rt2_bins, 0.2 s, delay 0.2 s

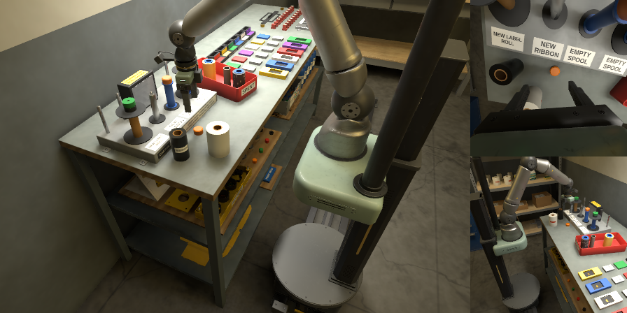R 535 82 1010, 0 -1 -100, 30 -95 1, 80. Base. Camera 24 815 1546, 32 -67 -67, -91 -42 -1

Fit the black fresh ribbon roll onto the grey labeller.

0 124 160 121 128 128 128 69 128 128 128
